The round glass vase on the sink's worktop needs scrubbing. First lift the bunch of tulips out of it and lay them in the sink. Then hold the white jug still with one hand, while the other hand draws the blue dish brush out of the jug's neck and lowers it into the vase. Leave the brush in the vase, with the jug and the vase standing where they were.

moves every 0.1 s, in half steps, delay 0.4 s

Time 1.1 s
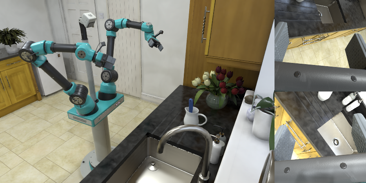C527 R463606552591542502530439427094 L540608653527530409424449460094

hold
R511500502498498503500
R529500506496496507497
R555500510492494514500
R579498512487492518497
R596502518483490520500
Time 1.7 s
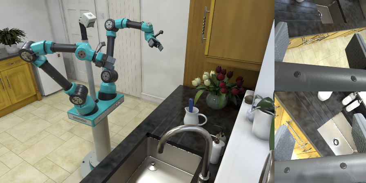C527 R464606552590543502531439427094 L540608653527530409424449460094

R602506521483490517500
R605510523482492515500
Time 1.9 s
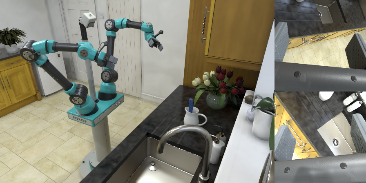C527 R469606553588547503535438430091 L540608653527530409424449460094

R605514523481492512495
R604520525481490508500
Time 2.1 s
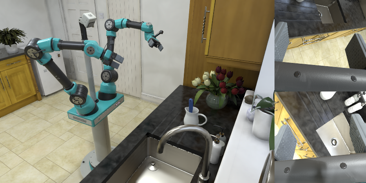C527 R483606556583556502545436437088 L540608653527530409424449460094

R602524524481490505500
R601526526480490502500
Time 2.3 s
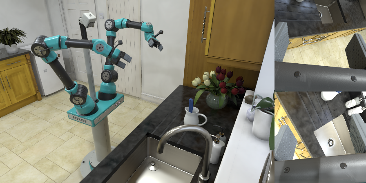C527 R494607559580560501550435443084 L540608653527530409424449460094

R601528526481490500495
R601530526481490500500
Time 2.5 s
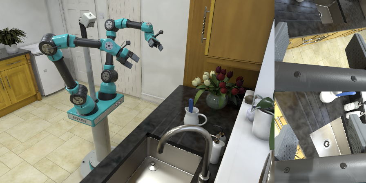C527 R503609561578562500553433448083 L540608653527530409424449460094

R598530526482490499500
R600530527482488499500
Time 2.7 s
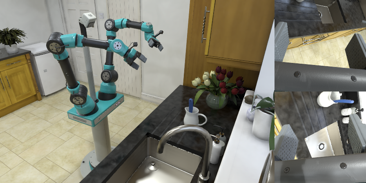C527 R514612564577563498556430455083 L540608653527530409424449460094

R601532526480488498495
R600534527481488496500
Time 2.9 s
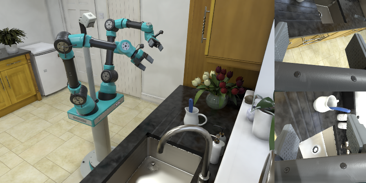C527 R525615567577563496558428462078 L540608653527530409424449460094

R598534526481490496500
R600534527481490496500
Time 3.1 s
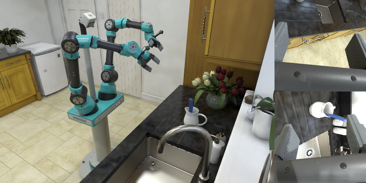C527 R539619571578563495559425472074 L540608653527530409424449460094

R598534526481488496495
R597534525483488494500
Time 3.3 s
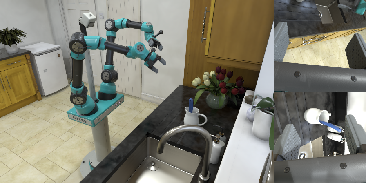C527 R549623574579562494560422480073 L540608653527530409424449460094

R599536525481488493497
R599536525481488493500
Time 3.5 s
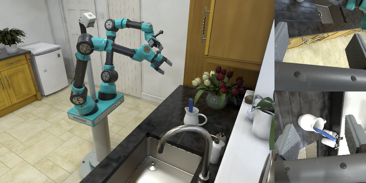C527 R558626576579561493559421486073 L540608653527530409424449460094

R598538526482488491500
R595536524483488490500
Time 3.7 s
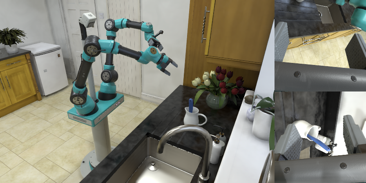C527 R568630579581559492559419494068 L540608653527530409424449460094

R590536521485488491497
R573528518488488493500
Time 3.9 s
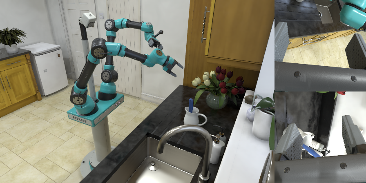C527 R579634582582557492557418503065 L540608653527530409424449460094

R550520514491490495500
R529508506496496495500
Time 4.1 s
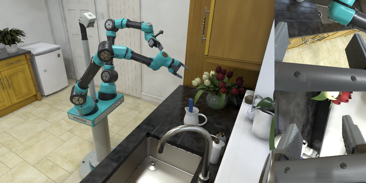C527 R590638585584553492554416511065 L540608653527530409424449460094

R512502500498498496500
hold
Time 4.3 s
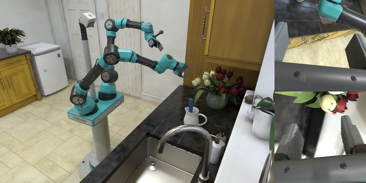C527 R600643588586550494551416519062 L540608653527530409424449460094

hold
R503500499
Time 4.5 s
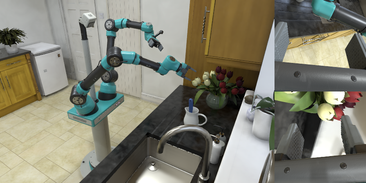C527 R602643589587549494549415520062 L540608653527530409424449460094

R514502488
R531506476
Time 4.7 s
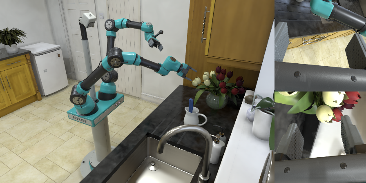C527 R602643589587549494549415521062 L540608653527530409424449460094

R547512465
R559514461500502500500
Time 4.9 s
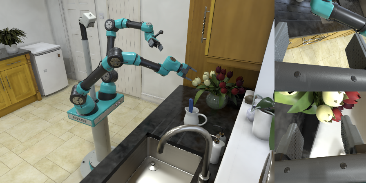C527 R602643589587549494549415521062 L540608653527530409424449460094

R557518467
R553520478
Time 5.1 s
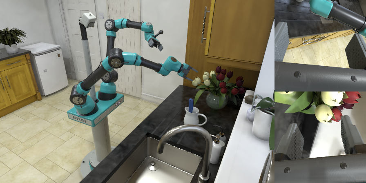C527 R605644586587549494549415521062 L540608653527530409424449460094

R548522487
R544522493
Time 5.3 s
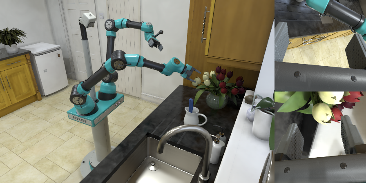C527 R611646582587549494549415520062 L540608653527530409424449460094

R537518497
R532516498
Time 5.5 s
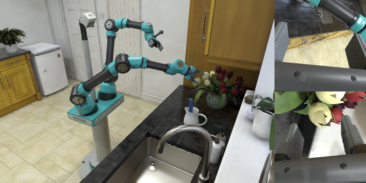C527 R618648579587549494549415520062 L540608653527530409424449460094

R520510498
hold
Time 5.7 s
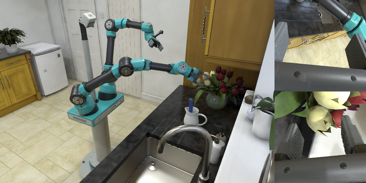C527 R622650579587549494549415520062 L540608653527530409424449460094

hold
R502502501500500500460
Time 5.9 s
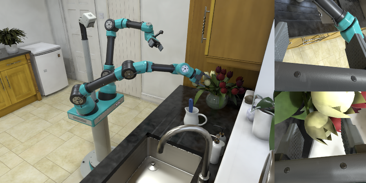C527 R626652579587549494549415520062 L540608653527530409424449460094

R502500501500500500460
R500500500500500500460
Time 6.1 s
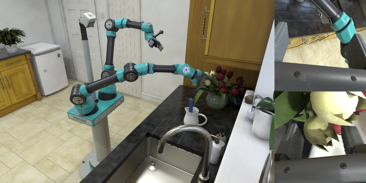C527 R626652579587549494549415520062 L540608653527530409424449460094

R498498499500500500460
R500498500500500500490
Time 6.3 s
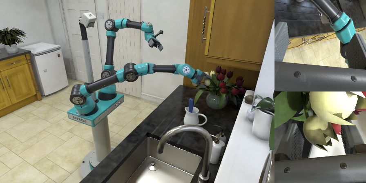C527 R626653579587549494549415520060 L540608653527530409424449460094

R500498500500500500490
R500498500501500498490
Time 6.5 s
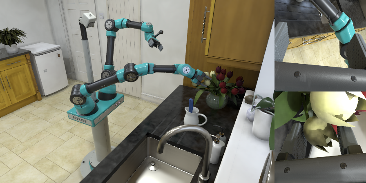C527 R626653579587549494549415520046 L540608653527530409424449460094

hold
hold
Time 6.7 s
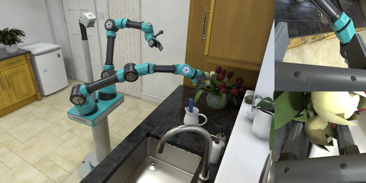C527 R626653579587549494549415521045 L540608653527530409424449460094

hold
hold
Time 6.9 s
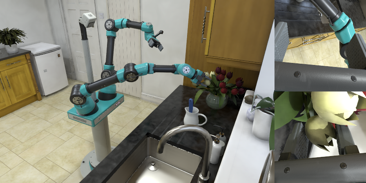C527 R626653579587549494549415520045 L540608653527530409424449460094

hold
hold
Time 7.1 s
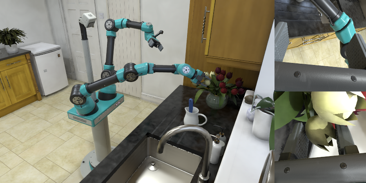C527 R626653579587549494549415520044 L540608653527530409424449460094

hold
R503498499
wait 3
R494484506500506500500
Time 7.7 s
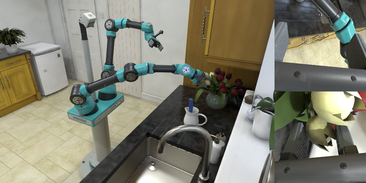C527 R626653579587549494549415520044 L540608653527530409424449460094

R485470510502514501490
R477456514503520499500
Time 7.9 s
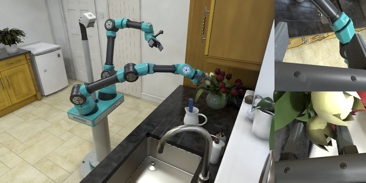C527 R626653579587549494549415520043 L540608653527530409424449460094

R475448518504526498500
R479440520507528492500
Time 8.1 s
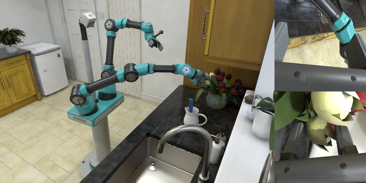C527 R625651579586550491551416519043 L540608653527530409424449460094

R486440515508530486500
R492436509510530483500
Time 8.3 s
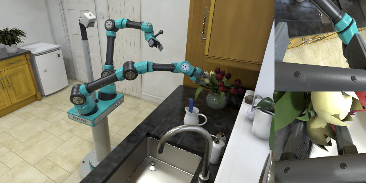C527 R623648580585551486552416515043 L540608653527530409424449460094

R497440505510526483500
R494442494504522486500
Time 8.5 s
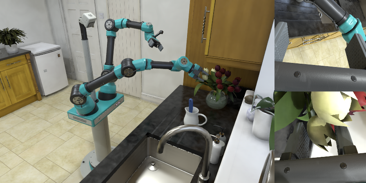C527 R620641582584550478552415507042 L540608653527530409424449460094

R489448487498518492500
R480460474495512501500
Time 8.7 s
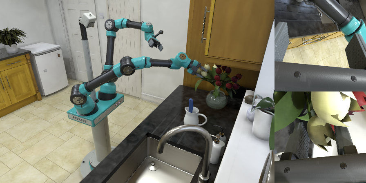C527 R619633584583545468546412496042 L540608653527530409424449460094

R471474464495506509500
R464480455497504512500
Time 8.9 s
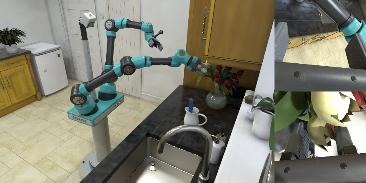C527 R619628583583543463543410492042 L540608653527530409424449460094

R463488457499502513500
R461498460499500513500
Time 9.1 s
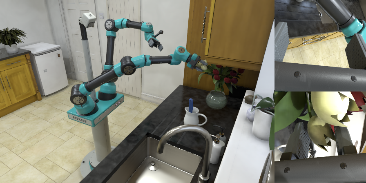C527 R616624581580543459544410492042 L540608653527530409424449460094

R457506463496498514500
R453514477495494516500
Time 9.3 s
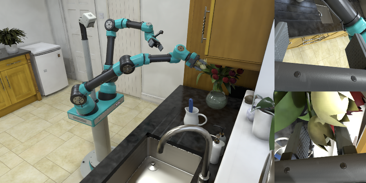C527 R612622576577547457548413492042 L540608653527530409424449460094

R448516490498490515500
R443512501500488512500
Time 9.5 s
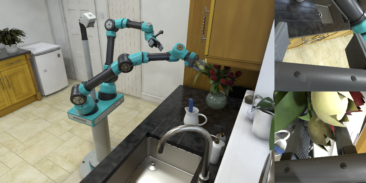C527 R608622571575551457553416493041 L540608653527530409424449460094

R438506510499486509500
R429498518499484509500
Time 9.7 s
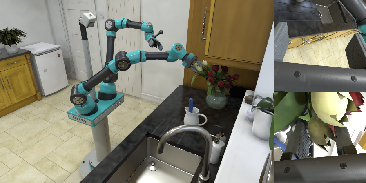C527 R602624568571556458560420496041 L540608653527530409424449460094

R416492520499482509500
R402484509498482511500
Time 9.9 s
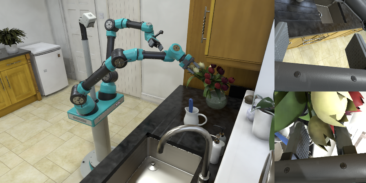C527 R595626569571559461564423499041 L540608653527530409424449460094

R395474496500484512490
R396466482500488512500
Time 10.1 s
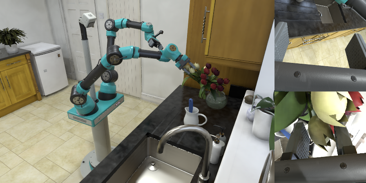C527 R589626570571561465566425503041 L540608653527530409424449460094

R399464474499492513500
R401466464499494513500
